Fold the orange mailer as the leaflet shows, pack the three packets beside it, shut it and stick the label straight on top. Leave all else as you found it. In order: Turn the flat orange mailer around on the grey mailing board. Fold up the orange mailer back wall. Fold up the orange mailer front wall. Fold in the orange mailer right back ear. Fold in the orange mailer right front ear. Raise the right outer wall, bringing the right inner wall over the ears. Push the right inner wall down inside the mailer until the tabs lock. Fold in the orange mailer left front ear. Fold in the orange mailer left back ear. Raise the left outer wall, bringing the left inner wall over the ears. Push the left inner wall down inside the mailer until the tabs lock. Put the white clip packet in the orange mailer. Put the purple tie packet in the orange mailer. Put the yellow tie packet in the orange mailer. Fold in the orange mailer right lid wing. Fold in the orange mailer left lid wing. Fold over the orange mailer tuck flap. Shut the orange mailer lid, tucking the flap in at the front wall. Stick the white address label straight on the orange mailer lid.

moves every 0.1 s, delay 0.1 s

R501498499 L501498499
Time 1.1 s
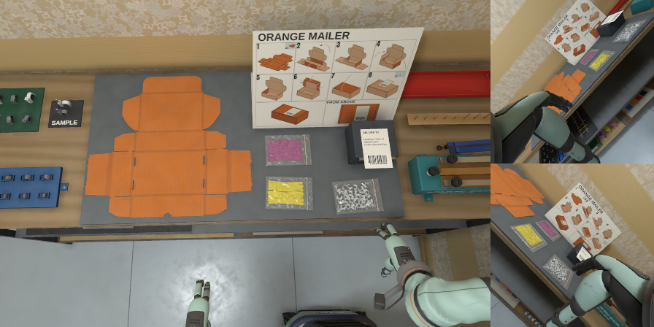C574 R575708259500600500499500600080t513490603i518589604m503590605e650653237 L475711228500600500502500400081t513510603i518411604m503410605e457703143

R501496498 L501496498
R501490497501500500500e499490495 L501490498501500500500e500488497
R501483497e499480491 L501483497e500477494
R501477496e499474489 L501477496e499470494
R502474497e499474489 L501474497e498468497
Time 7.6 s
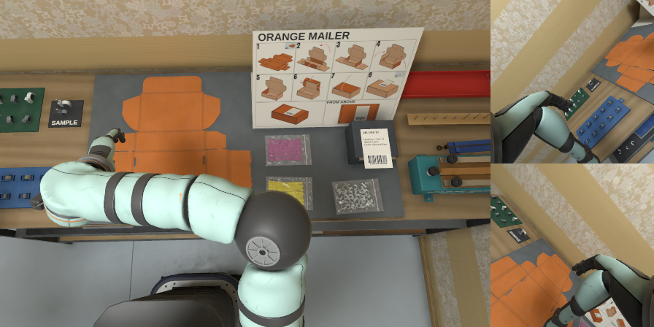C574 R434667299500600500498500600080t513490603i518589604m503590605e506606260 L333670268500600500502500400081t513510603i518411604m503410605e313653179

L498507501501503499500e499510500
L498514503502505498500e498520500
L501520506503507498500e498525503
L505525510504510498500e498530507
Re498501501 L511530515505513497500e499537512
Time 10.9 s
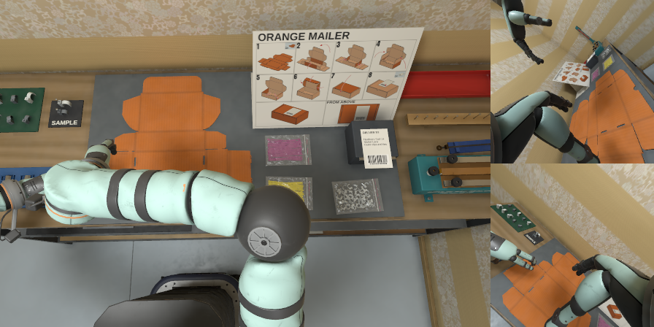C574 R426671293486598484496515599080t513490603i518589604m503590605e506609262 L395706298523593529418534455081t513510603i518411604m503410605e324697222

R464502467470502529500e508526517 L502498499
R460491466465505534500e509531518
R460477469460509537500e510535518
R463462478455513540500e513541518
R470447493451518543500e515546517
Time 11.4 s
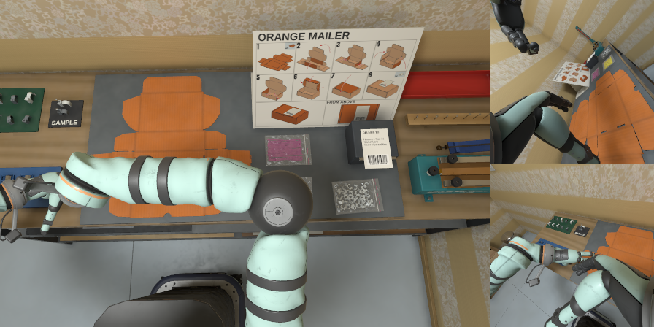C574 R404665275435547440480565573080t513490603i518589604m503590605e510622271 L395706298523593529418534455081t513510603i518411604m503410605e324697222

R482438515446522544500e515550515
R498436540442526543500e517551511
R515445562433529541500e516557508
R533462579424529540500
R551486590421527538500
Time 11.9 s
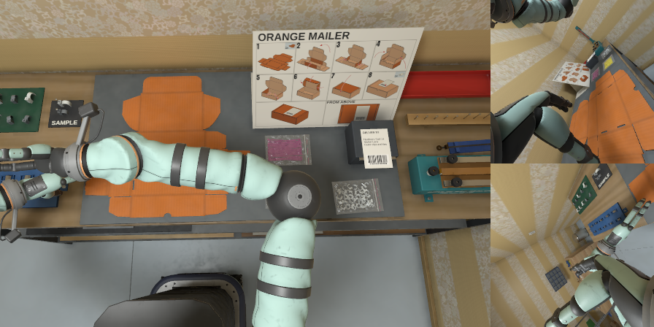C574 R400631296423436495436577503080t513490603i518589604m503590605e518647277 L395706298523593529418534455081t513510603i518411604m503410605e324697222

R565513593422526537500e516560494
R572539586424525535500e515558490
R574562571427523532500e515554486
R572577551432521530500e514550483
R565582530437519527500e513544481
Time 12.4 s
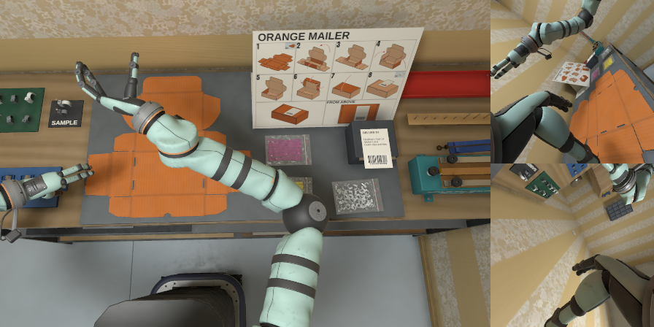C574 R438651345484484597401497483080t513490603i518589604m503590605e528677273 L395706299523593529418534455081t513510603i518411604m503410605e324697222

R557581513442516525500e512539480
R548575499449514522500e510533480
R539564489456512518500e509528481
R531552484463509514500e507522483
R524540483471507511500e506517486
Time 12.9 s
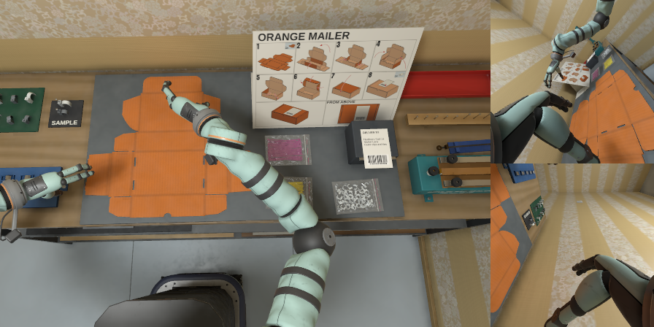C574 R465694346496570571413463531080t513490603i518589604m503590605e535697262 L395706298523593529418534455081t513510603i518411604m503410605e324697222

R517528486479505508500e504511489
R511517490486503506500e502507494
R505507494493502503500
hold
L500498499
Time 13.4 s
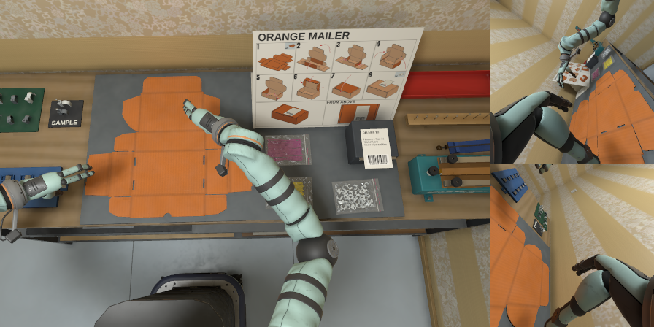C574 R471706340490587548420465548080t513490603i518589604m503590605e537703257 L395706298523593529418534455081t513510603i518411604m503410605e324698222

hold
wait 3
R501497498
hold
hold
hold
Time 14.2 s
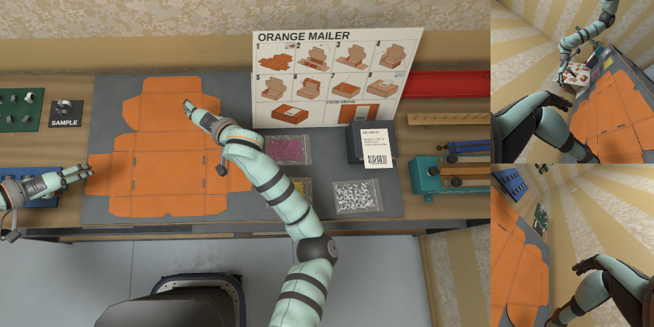C574 R471706340490587548420465548080t513490603i518589604m503590605e538703257 L395706298523593529418534455081t513510603i518411604m503410605e324697222

R488518507t500505501i500495501m500495500 L513518508t500495501i500505501m500505500
R475537515t500510501i500490501m500489500 L525537517501500501500t500490501i500510501m500511500
R471544519t500511501i500488501m500488500 L529544520t500489501i500512501m500512500
R472545517t500512500i500489500m500488500 L527546518t500488500i500511500m500512500e533532511
R479548511t500506500i500497500m500497500 L521549512t500494500i500503500m500503500e530530502
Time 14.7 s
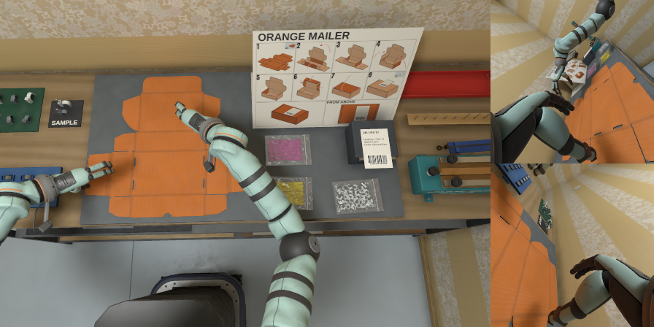C574 R461722347490587548419465548065t513500605i518577606m503578605e528707258 L405722306522593529417534455065t513500605i518423606m503422605e333706227

R488548505i500499500m500499500 L513548506i500501500m500501500e524524496
R494529501t500502500i500499500m500498500 L506529502t500498500i500501500m500502500e514514496
R499509499t500505500i500496500m500495500 L502509499t500496500i500504500m500505500e506505499
Rt500504500m500495500 L501500499t500496500m500505500
Rt499500500i500501500m500499500 Lt499500500i500499500m500501500
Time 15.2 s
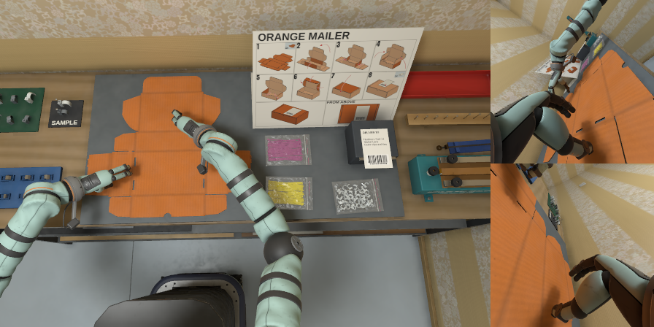C574 R456738350490587548420465548052t513507605i518572606m504572605e520711258 L410739308522593529417534455053t513493605i518428606m504428605e342717226

Rt500502500i500499500m500499500 Lt500497500i500501500m500501500
R500498499t500501500m500498500 Lt500499500m500501500
Rt500502500i500499500m500499500 Lt500498500i500501500
Rt500502500i500499500m500498500 Lt500498500i500501500m500502500
Rt500501500i500500499m500499500 Lt500499500i500500499m500501500
Rt500499500i500498500 Lt500498500i500501500m500501500
Rt500499500 Lt500501500i500501500
hold
R501499499
R501503498 L501503499
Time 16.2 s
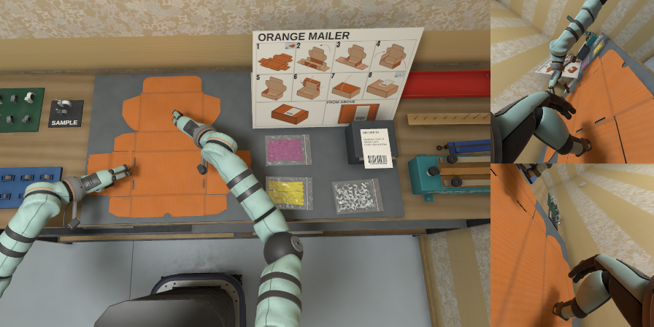C574 R456739350490587548419465548048t513509605i518569606m504569605e519711258 L410739309522593529417534455048t513491605i518430605m504431605e343717226

R501507498 L501508498
R501509498 L501509498
R501509498 L501509498
R501508498 L501508498
R500506499 L500506498
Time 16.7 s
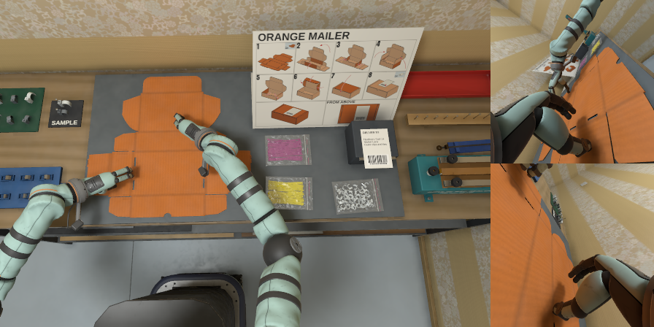C574 R456744349490587548420465548048t513509605i518569606m504569605e519712257 L410744308522593529417534455048t513491605i518430605m504431605e344718225

R500505499 L500505499
R501506498 L500506500
R502506495 L498506502
R503505492t503498500 L495505505
R504504488t505495501 L493505508t501504500
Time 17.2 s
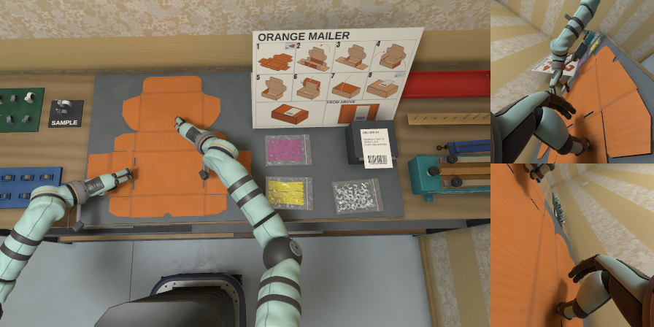C574 R457745347491587548419465548043t508514604i518569606m504569605e519713256 L409745308522593529417534455045t513488604i518430605m504431605e344719224

R504503485t506493501 L491505508
R504502481t506491501 L490504509t495507501
R504502479t507489501 L489503511t494508501
R504502477t508488501 L489503512t493510501
R503502475t509487501 L490503513t491512501
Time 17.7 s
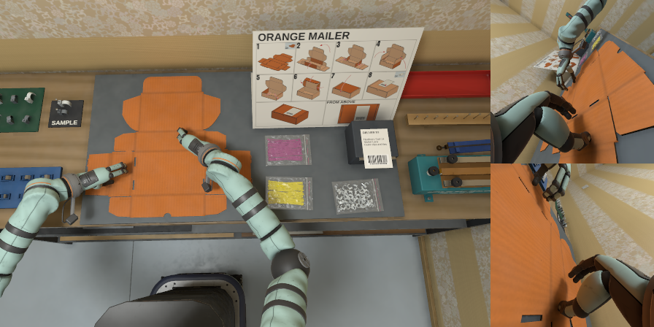C574 R459745338491587549419465547041t508515604i518569606m504569605e524718249 L405745313522593529417534455040t517483604i518430605m504431605e343717226

R502503474t510486501 L490503515t491514500
R501503474t510488500 L491504517t491515500
R500503474t510487500e503513478 L493504519t491515499
R499504474t511487500e501513478 L494504520t492515499
R497504474t510486500e501512478 L496504521t492514499
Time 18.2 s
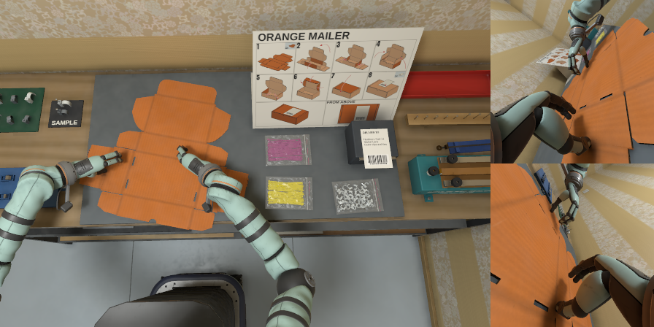C574 R459745324491587549419465547044t511513604i518569606m504569605e528724238 L401745321522593529417534455046t514489604i518430605m504431605e344714232

R496504474t510485500e500511478 L498505522
R495504474t510484499e499511479 L500505522t491511499
R493504475t510483499e497510479 L502506523501501500500
R492504476t510482499e495509480 L504506523t490508499
R491504478e494509481 L506507523
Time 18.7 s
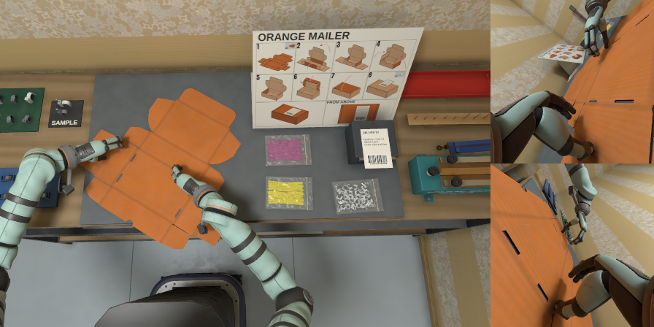C574 R456745310490587549419464547044t513513604i518569606m504569605e527730228 L401744332521593529417533454053t514496604i518430605m504431605e349712242

R491505479e493509482 L507507522t489504499
R490505481t509482499e493508483 L509508521t488501499
R490504483t510481499e492506484 L511508520t489498500
R490504483t511481499 L513508518t491495500
R490504486t511480498 L513508516t491492500
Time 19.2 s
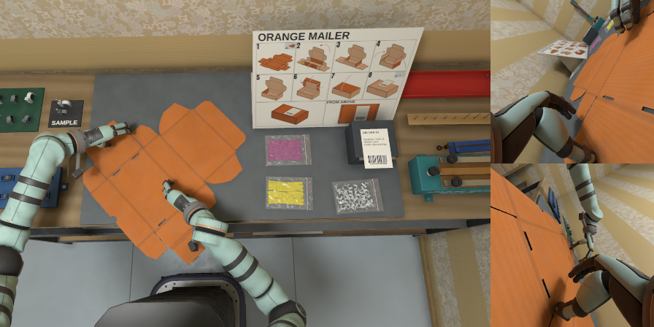C574 R450745300491587549419465547045t511511604i518569606m504569605e523734219 L406744342520594528417532454061t511504604i518430605m504431605e358708251

R490505487t512481498 L514508514t495489501
R490504488t513481498 L514507512t497487501
R491504489 L513506510t501486501
R493504491t517483498 L512505507t504485501
R494504492t517485498 L511504505t506486501
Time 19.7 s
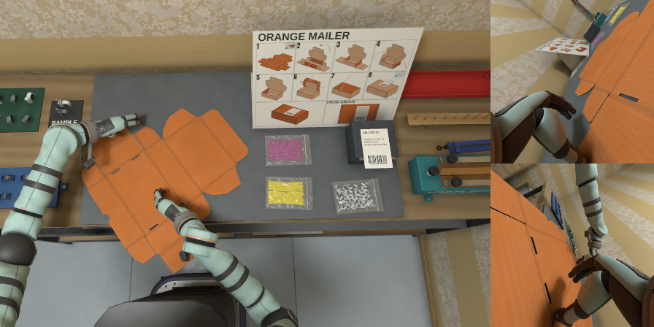C574 R445745294491587549419465547051t506505604i518569606m504569605e518736215 L412745349520594529417532455054t499497603i518430605m504431605e366705258

Rt520488498 L507503502t509488501
R499503497t520490498 L503501500t510491501
R500496498t519492498 L502492499t511494501
R499487499t520494498e503498508 L501483497t510498501
R496482510t512499499e504494523 L497478487499501499500t507505501
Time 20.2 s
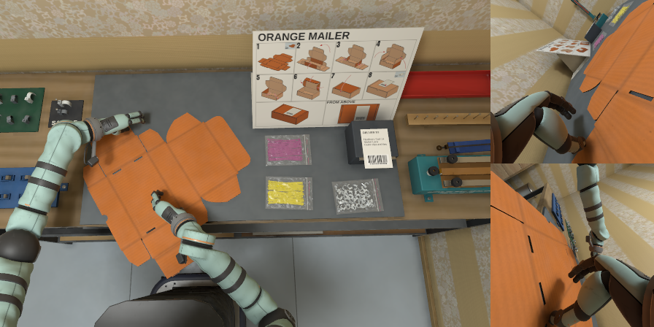C574 R444743293491587548419466547060t517497603i518569606m504569605e517736214 L415744350521593529417533455040t509483604i518430605m504431605e368705259

R492481523t498509502 L494480475498502499500t503507501
R488487536t491511503e494486543 L490487462498503499500t500507500
R485493545t491509502e496480550 L487494452497504499500
R484495549t494506501 L487497449496505499500
R484496550t496504500 L487498448496505499500
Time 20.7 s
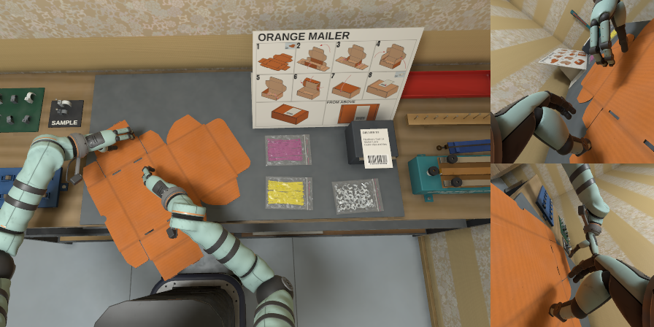C574 R438737311491587548419465548050t515506605i518569606m504569605e515730233 L410737332524594525415532458047t513490604i518430605m504431605e353708248

R484496549e488470546 L487498448495505499500
R485496549e488466545 L487497448495505499500
R485496550e483462542 L488497448496505499500
R484497548e478459539 L488498449496505499500
R487502542 L489503456496505499500
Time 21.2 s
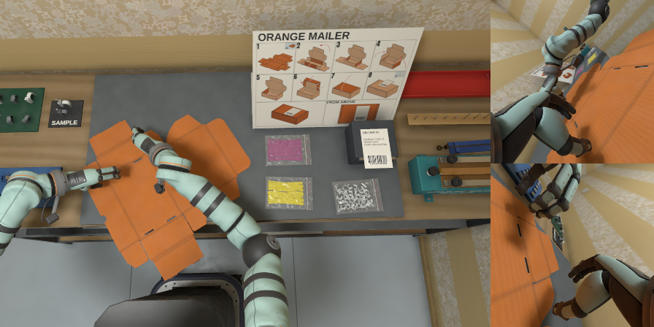C574 R428736339491587548419465548047t513509605i518569606m504569605e507713257 L403736304526595516412531463048t513491604i518430605m504431605e336710229

R491506533 L492508465497504499500
R496504518 L496506480498502499500
hold
hold
L501499499
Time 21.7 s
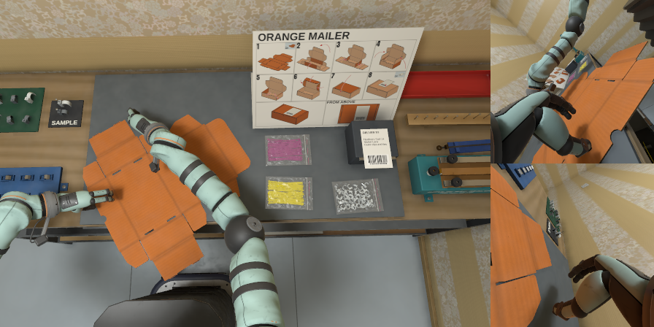C574 R424738351490587548419465548047t512509605i518569606m504569605e498701266 L399738292529595512411531465048t513491604i518430605m504431605e331709218

hold
hold
L500499499
R501499498 Le503503500
hold
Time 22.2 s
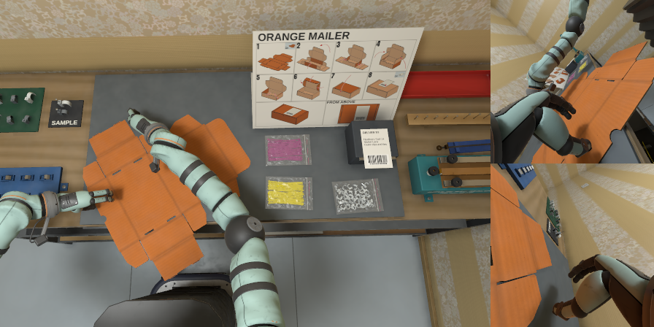C574 R424738351490587548419465548047t512509605i518569606m504569605e498701266 L399739292529595512411531465048t513491604i518430605m504431605e330709217

R501499498 L501499499
hold
hold
L520499502500502500500
L540499505500505500500
L547499506500506500500
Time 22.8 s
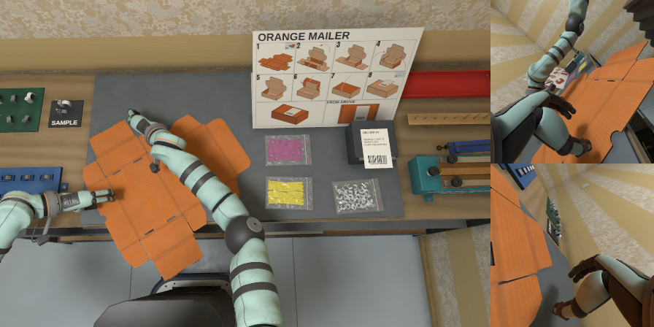C574 R424738351490587548419465548047t512509605i518569606m504569605e497701266 L403739292529595511411531466048t513491604i518430605m504431605e333710219

R502499499499500500500 L547500505500505500500
R506502498496501499500 L546499505500505500500e529510526
R510505497492501499500 L545498505501505500500e531509526
R512506497490502499500 L545500505501505500500e531507525
R512507497491502499500 L543502504500505500500e531505522
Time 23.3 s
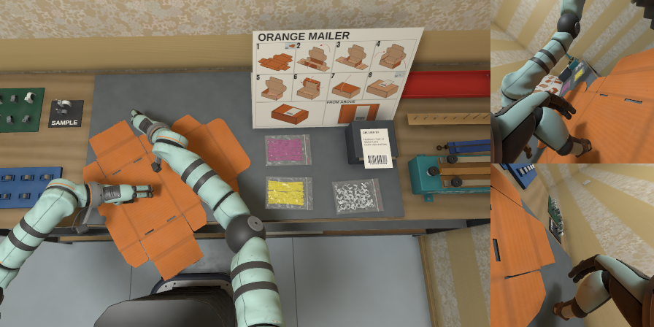C574 R427740350492590542420469551047t512509605i518569606m504569605e498700267 L428739296530595508408531476048t513491604i518430605m504431605e347715234

R508507498494501499500 L529507502500504500500
R503507499 L513512501
R500507498 L504510499
R500506497 L501506498
R501503495 L500504499
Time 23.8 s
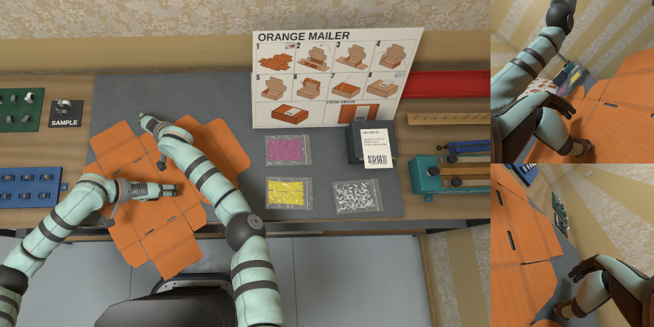C574 R430745350494594534420475555047t512509605i518569606m504569605e497699267 L441744297530595506407531481048t513491604i518430605m504431605e357718240

R503502493 L500503500
R509502492500499501500t503498500
R515501492500497501500 L500503500
R519501492499496501500t504494500 L500502500t500502501
R520501492499495501500t503492500 L499502500
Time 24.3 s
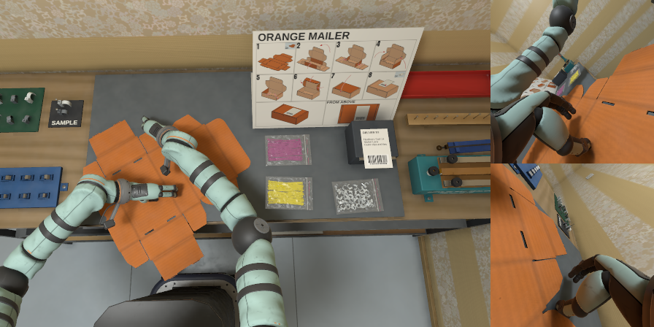C574 R433746347493594534419474553042t512514604i518569606m504569605e503702265 L441745297530595506407530481046t513489604i518430605m504431605e357718239

R520501492499494501500t502489501 L497502500
R520501491498494502500t502488501 L496502500t498506500
R520501490498494502500t502487501 L495501500t496509500
R520501488498493502500t502486500 L494501500t495510500
R521501487498492501500t502486500 L494501500t495511500
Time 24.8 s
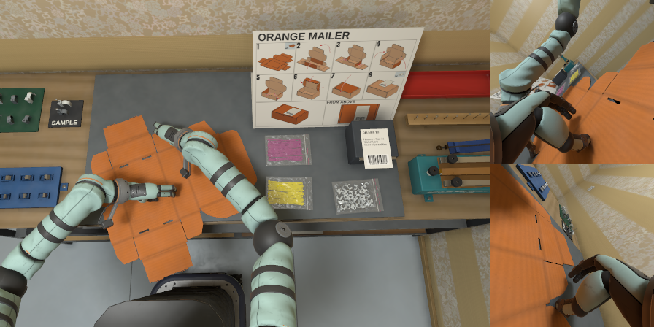C574 R442746343487594531415473545042t513514604i518569606m504569605e514704264 L439745297530595506407530481043t515486604i518430605m504431605e356718239

R521501485498492501500t502486500 L494501501t495511500
R521501482498492502500t502485500 L494502501t495512500
R522502480497492502500t503486499 L495502500t496512500
R522502478497492501500t503487499 L496502500t496512500
R523502476497491501500 Lt496512499
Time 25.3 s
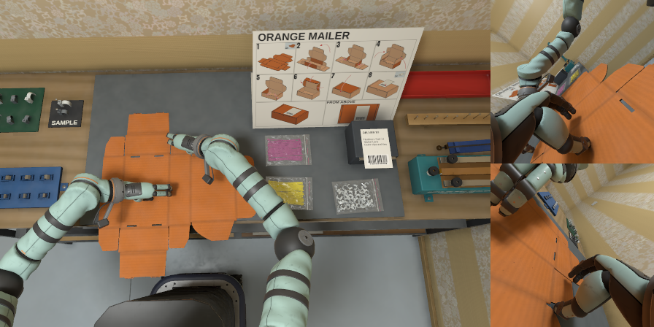C574 R452746334480595525410472533047t512510605i518569606m504569605e527706260 L437745298530595506407531481046t513489605i518430605m504431605e355717238

R523502474497491502500t504487499 L498503501
R523502472497491502500t504487499 L500503501
R522502471497492502500t504487499 L502503501
R521502471497493502500t504486499 L503503502
R519503470498494502500 L504503503
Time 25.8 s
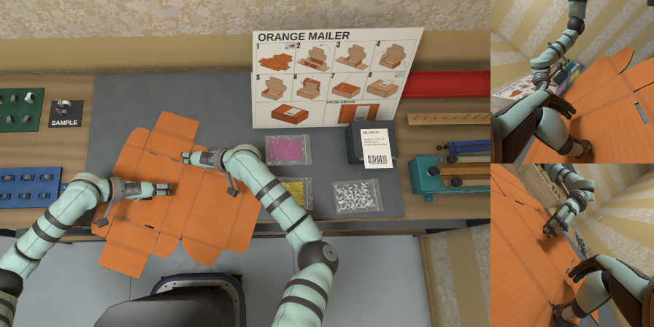C574 R464745320474595517406471519049t511507604i518569606m504569605e540707252 L437745298530595506407530481048t512491604i518430605m504431605e355717239

R518503470498494502500t505491499 L505503503t497508500
R516503470497495502500t507491499 L505503503
R513502470497495502500t508491499 L504503503
R509502469497495502500 L504503503
R506502470497496502500t509492500 L504504503
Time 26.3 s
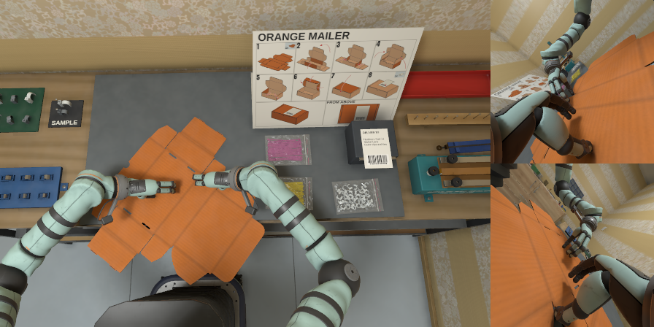C574 R472745305470595512406468510050t510506604i518569606m504569605e550708242 L440745300529595506407530481050t513493605i518430605m504431605e357717241

R503502470497496502500t509494500 L503504502t496505499
R501502471497496503500t510495500 L502504501
R498503472497496503500t511497500 L501504501t495504500
R496503474498496502500t512498500 L501503501t494503500
R497503482t513501500 Lt494502500
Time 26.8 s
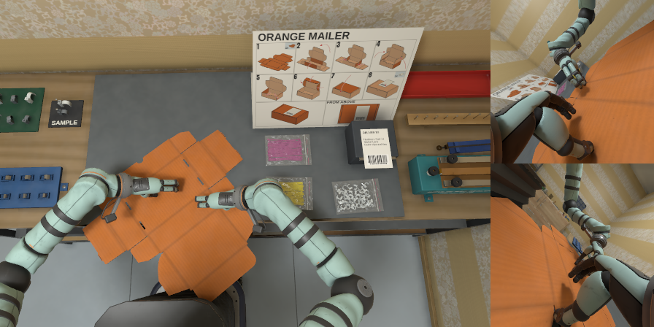C574 R473745290466594506406466503053t508503603i518569606m504569605e556708234 L441745301529595506406530481051t514494604i518430605m504431605e359717242

R498503491498500501500t514501500 Lt494501500
Rt514503500 Lt495500500
Rt514503500
Rt514504500 Lt494499500
Rt512504500
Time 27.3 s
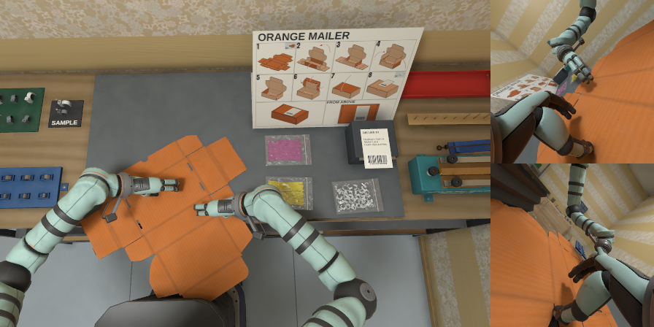C574 R473745286466594504406466502050t513506603i518569606m504569605e558708232 L442745301529596506406530481051t513494605i518430605m504431605e359717242

Rt510504500 Lt495498500
Rt508504500 Lt495498499
Rt507505501 L500501500t495497499
L500491499
L499482493t497498500
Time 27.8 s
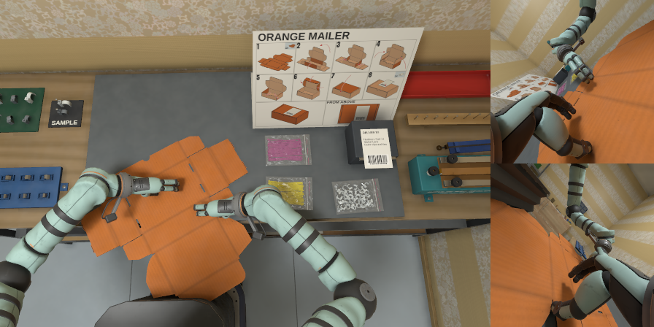C574 R473745286465594504406465502047t518509604i518569606m504569605e558708232 L442745301529596506406529481049t511492604i518430605m504431605e359717242

L496484475501498498500t502499501
Rt501502500 L493492457501496496500t504500501e482514466
R501501498501501500500t499501500 L493497449501496496500t504500500e482517457
R504501500501502500500t499501500 L493499448501496496500e484515455
R505501501501502500500t500499500 L493500448501496496500e486513452
